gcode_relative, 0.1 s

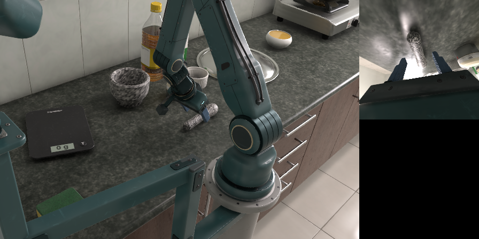R 297 -160 47, 4 -54 -84, 100 8 0, 66. Camera -316 583 717, 55 -60 -59, -69 -72 8

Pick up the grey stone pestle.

G91 G1 X0.6 Y-4.8 Z-7.7
